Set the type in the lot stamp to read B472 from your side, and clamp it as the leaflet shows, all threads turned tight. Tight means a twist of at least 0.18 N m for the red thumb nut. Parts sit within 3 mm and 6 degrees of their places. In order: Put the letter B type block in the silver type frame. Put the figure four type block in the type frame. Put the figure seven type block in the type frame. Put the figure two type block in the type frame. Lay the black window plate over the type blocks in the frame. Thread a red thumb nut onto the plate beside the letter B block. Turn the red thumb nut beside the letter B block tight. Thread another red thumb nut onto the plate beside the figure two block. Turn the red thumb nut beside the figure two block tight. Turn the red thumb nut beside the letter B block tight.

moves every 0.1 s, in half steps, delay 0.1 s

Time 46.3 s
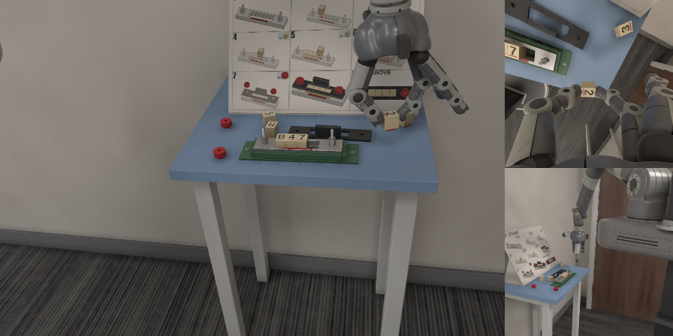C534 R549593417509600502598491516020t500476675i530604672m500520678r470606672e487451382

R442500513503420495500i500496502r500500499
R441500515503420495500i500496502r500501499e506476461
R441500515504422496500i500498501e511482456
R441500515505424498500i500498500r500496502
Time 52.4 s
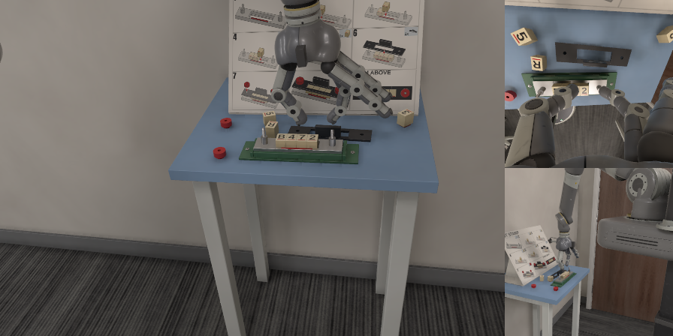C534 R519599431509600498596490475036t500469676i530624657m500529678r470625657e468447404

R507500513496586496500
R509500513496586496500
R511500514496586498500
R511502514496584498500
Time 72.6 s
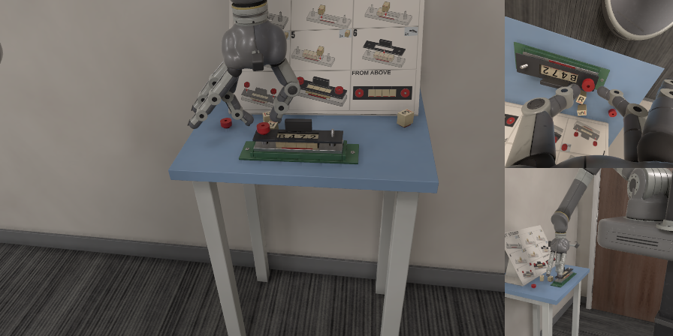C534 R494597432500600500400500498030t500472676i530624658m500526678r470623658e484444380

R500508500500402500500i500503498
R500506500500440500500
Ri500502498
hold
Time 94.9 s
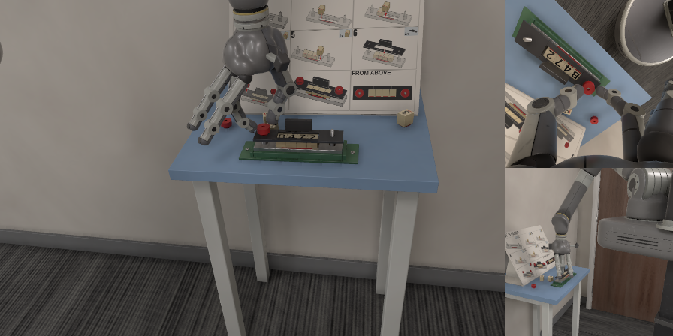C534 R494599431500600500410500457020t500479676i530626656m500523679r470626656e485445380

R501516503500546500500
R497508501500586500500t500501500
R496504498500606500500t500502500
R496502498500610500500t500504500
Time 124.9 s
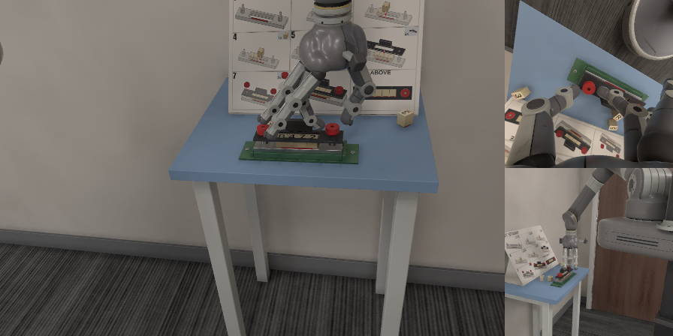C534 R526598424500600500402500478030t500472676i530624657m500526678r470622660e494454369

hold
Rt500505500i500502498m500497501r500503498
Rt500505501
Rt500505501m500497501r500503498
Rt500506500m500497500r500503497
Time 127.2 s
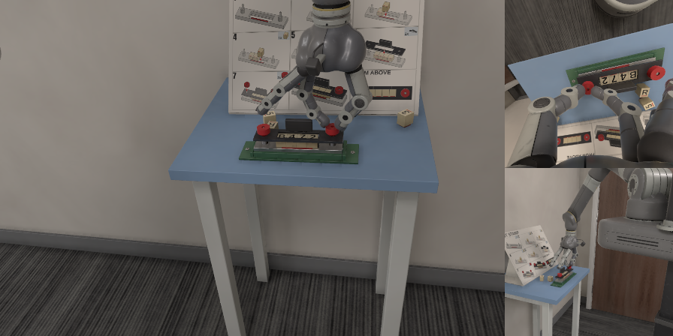C534 R526599425500600500418499557009t500481676i530626655m500514676r470626655e491452374

R503512499500612500500
R503512499500612500500
R504512497498612499500
R502512496498612499500
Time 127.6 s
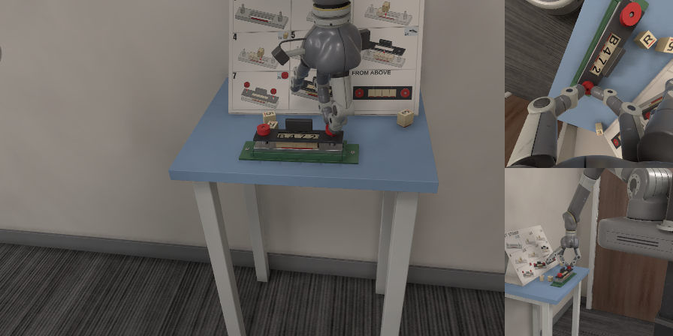C534 R526599425500600501478499598009t500481676i530626655m500514676r470626655e487450382

R502512496498612499500
R500512496499612502500
R500512496499612502500
R497512496497612501500
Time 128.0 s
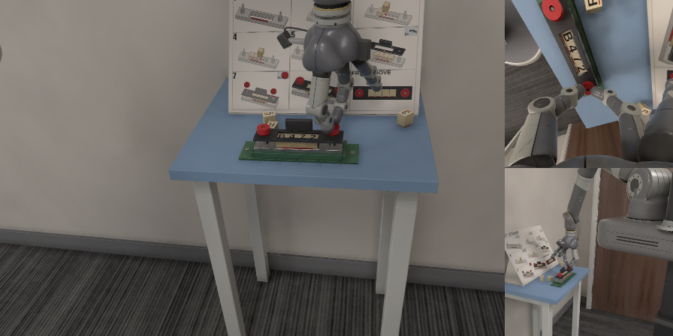C534 R526599425500600501567499574009t500481676i530626655m500513676r470626655e481449389

R497512496498612499500
R497512496500612500500
R496512498499612502500
R496512498499612502500
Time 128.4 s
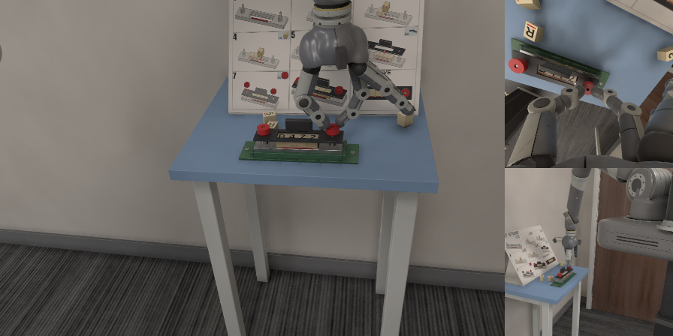C534 R527599425501600501600499508009t500481676i530626655m500513676r470626655e475450397

R496512498499612502500
R496512500499612502500
R496512500499612502500
R495512502500612500500e471520535
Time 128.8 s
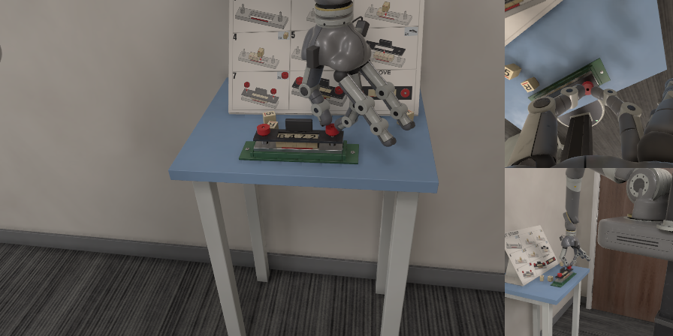C534 R527599425500600500564500423009t500481676i530626655m500514676r470626655e469452406

R495512502500612500500
R496512503500612500500
R496512503500612500500
R498512504500612500500
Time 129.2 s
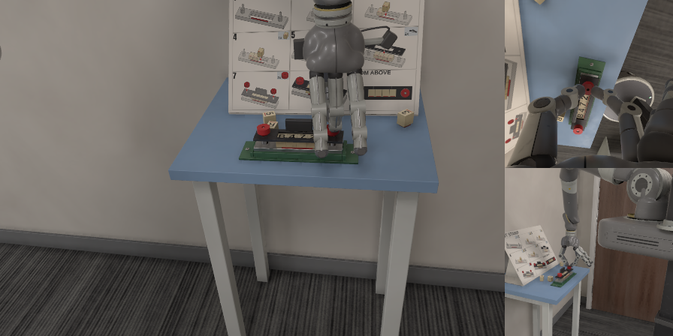C534 R526599424501600500484500401009t500481675i530626655m500514676r470626655e462456414

R498512504502612501500
R498512504502610501500
R498512504500576500500t500499501
R500512504500532500500
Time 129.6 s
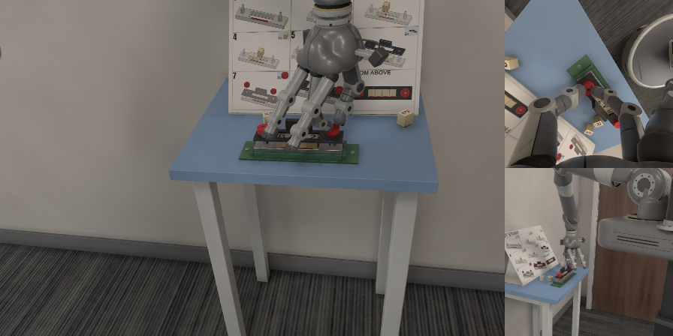C534 R526599424500600500421500438009t500482675i530626655m500514676r470626655e454463421

Rt500498502
hold
Rm500498500
R501504503
R501496503501498498500
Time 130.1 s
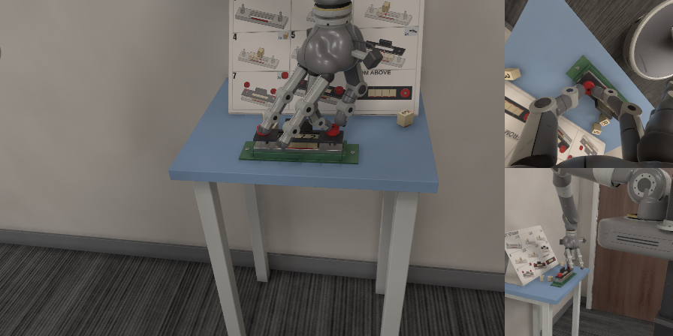C534 R526599424500600500413499450010t500481677i530626655m500515677r470626655e453464422

R499494502501466498500t500500499
R499494502500422500500t500501498
R501496498500398500500
R503500499500392500500m500499500
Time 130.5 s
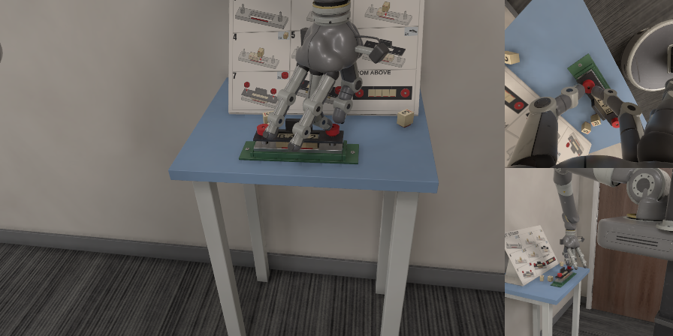C534 R526598425500600500431500427010t500481676i530626655m500514677r470626655e455461420

R500500500500390500500t500500501
R499500502500390500500
R500500500499392502500
R500500500499392502500
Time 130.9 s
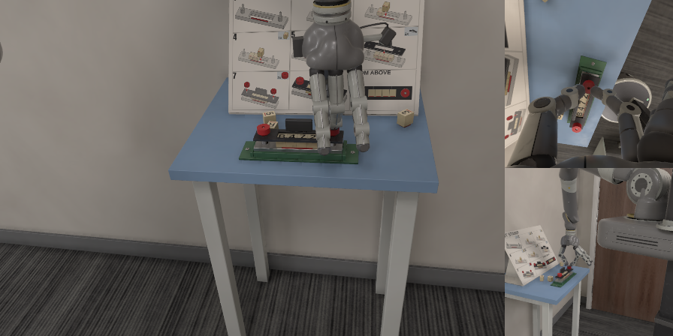C534 R526598425501600500509500400009t500481676i530626655m500513677r470626655e462454413

R500498500502392501500
R498500499502392501500t500500499e538482456
R500500500500392500500
R500500500500392500500
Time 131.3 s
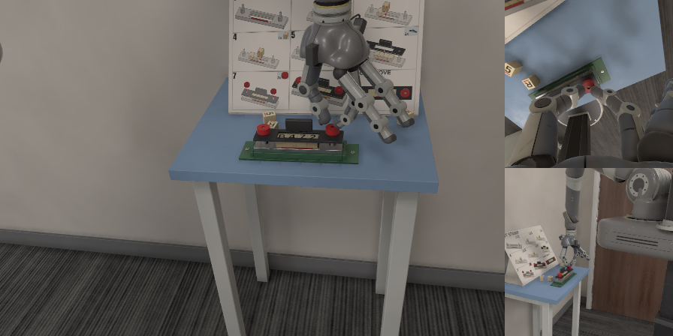C534 R526598425500600500580500440008t500481676i530626655m500513677r470626655e469450404

R499500502499392502500
R500500500499392502500
R500500500500392500500
R498500499500392500500
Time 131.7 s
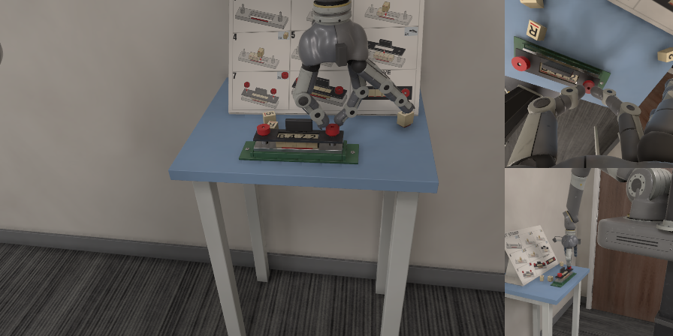C534 R526598425500600500599500510008t500481676i530626655m500513677r470626655e476449397

R498500499500392500500
R500500500500392500500
R500500500499392502500
R498500499499392502500
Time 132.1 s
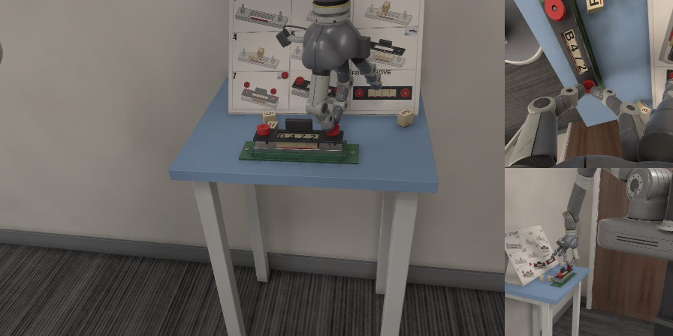C534 R526598425501600500559500581008t500481675i530626655m500513677r470626655e481448389

R501500498500392500500
R501500498500392500500
R500500500500392500500
R500500500500392500500
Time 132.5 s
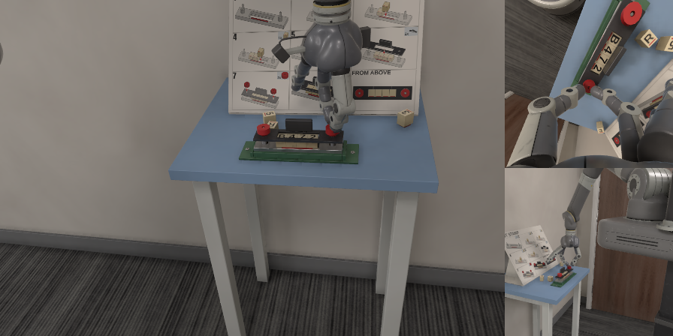C534 R526598425500600500468500595008t500481675i530626655m500513677r470626655e486449381

R500500500499392502500
R498502499499392502500
R500502500500392500500
R500504500500394500500
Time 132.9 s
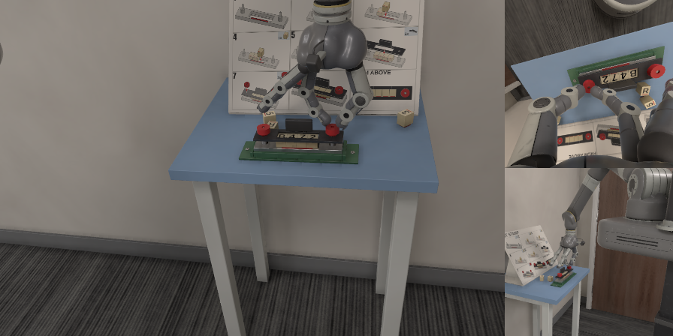C534 R526598425500600500408500539008t500481675i530626655m500513677r470626655e491452374

R500504500502426501500
R500502500502470501500
hold
hold
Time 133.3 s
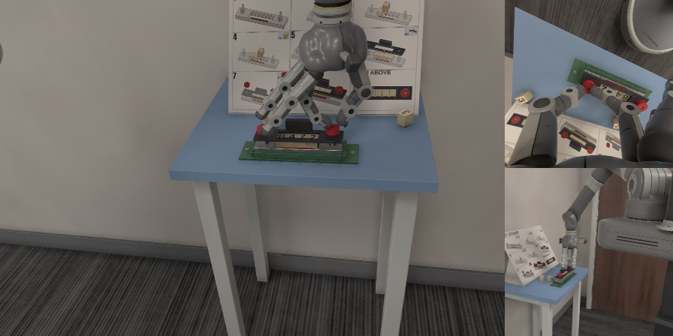C534 R526598425500600500401500486008t500481675i530626655m500512677r470626655e493454369

R500508500
R502516501500508500500
R502516501498546499500
R502514501498586499500
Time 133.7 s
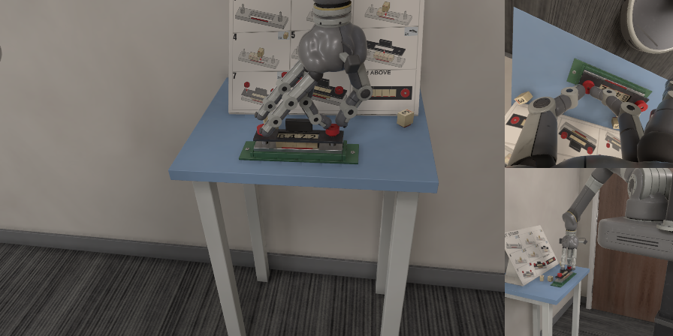C534 R526599425500600500401500488007t500481675i530626655m500512675r470626655e494454370

R502514501500604500500t500500501m500501502
R503512499500610500500
R503512499498612499500
R503514499498612499500
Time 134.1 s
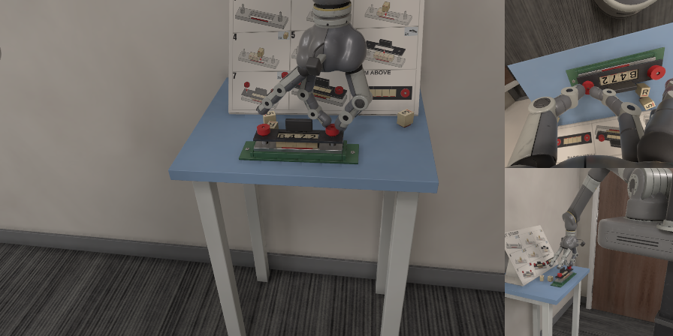C534 R526599425499600500418499557007t500481676i530626655m500511675r470626655e490452376

R503514499499612497500
R502512496500612500500m500501502
R502512496500612500500
R502514496498612499500
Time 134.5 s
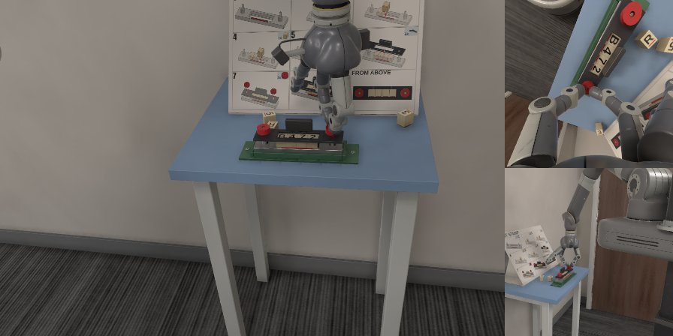C534 R526599425500600500478500598006t500481676i530626655m500510675r470626655e486450383

R500514496498612499500
R500514496499612502500
R499514497499612502500
R497514496497612501500
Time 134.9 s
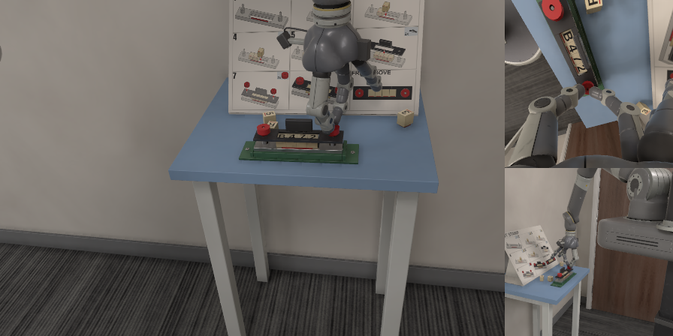C534 R526599425500600501567499574006t500481676i530626655m500510675r470626655e481449391

R497514496498612499500
R496514498500612500500e478512534
R496514498499612502500e479514532
R496514498499612502500
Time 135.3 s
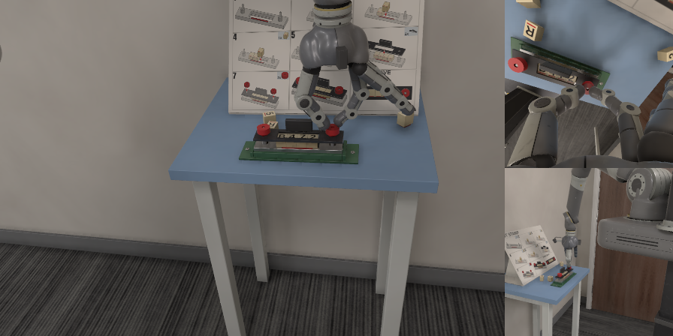C534 R527599425501600500600499509006t500481676i530626655m500510675r470626655e475450398

R496514500500612500500
R496514500500612500500
R495514502499612502500
R496514503499612502500
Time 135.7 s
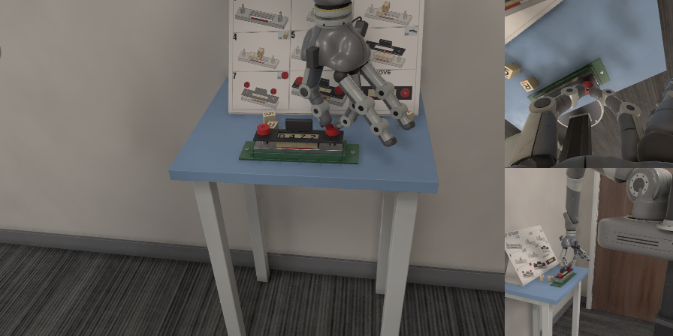C534 R527599425501600500573500431006t500481676i530626655m500510675r470626655e469452406

R496514503500612500500
R496514503500612500500
R498514504500612500500
R498514504500612500500
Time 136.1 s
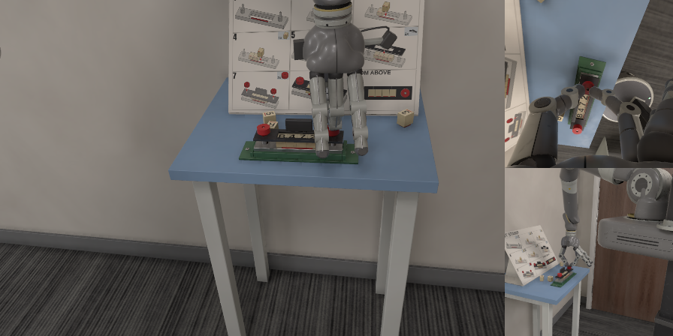C534 R526599424500600500496500400006t500481676i530626655m500510675r470626655e461457414

R498514504500612500500
R501514503500606500500
R501514503500568500500
R501514503500526500500
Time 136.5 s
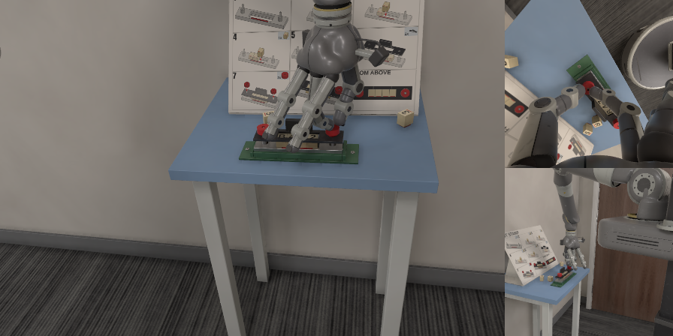C534 R526599424500600500417500444007t500481676i530626655m500511675r470626655e454464421

Rt500500499
hold
R501512503t500500498
R501504503
R499496502501494498500
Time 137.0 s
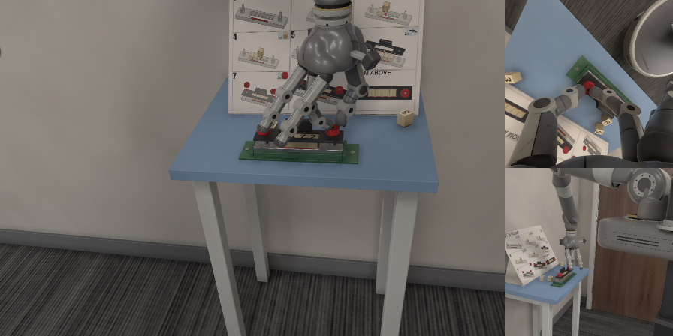C534 R526599424500600499411499454007t500481676i530626655m500511675r470626655e453465422

R499494502501458498500t500500501m500500501
R500496500500416500500
R503498499500394500500
R502500501502390501500
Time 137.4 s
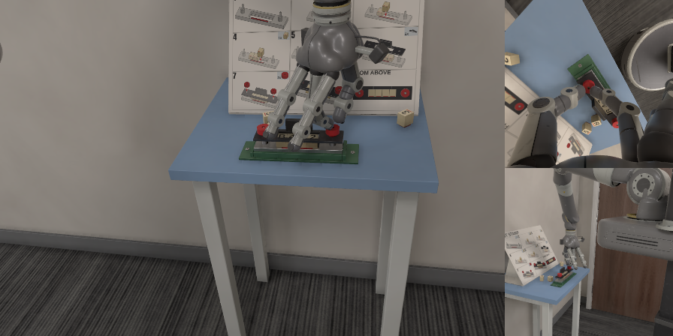C534 R526598425500600499431500428007t500481675i530626655m500512676r470626655e455461420

R499500502502390501500
R500498500500390500500
R500498500500390500500e537476463
R500500500500390500500
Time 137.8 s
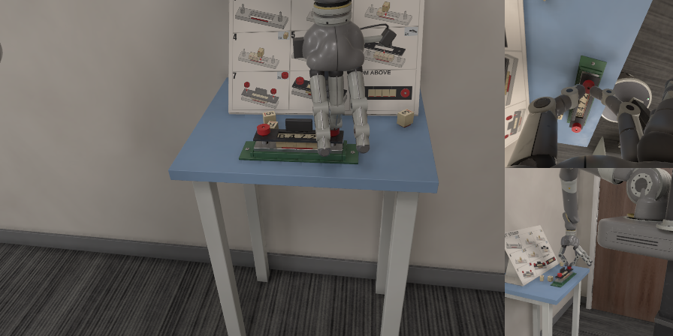C534 R526598425500600500509500400007t500481676i530626655m500512676r470626655e462455413

R502500501500392500500
R500500500500392500500
R500500500500390500500
R500500500499390502500
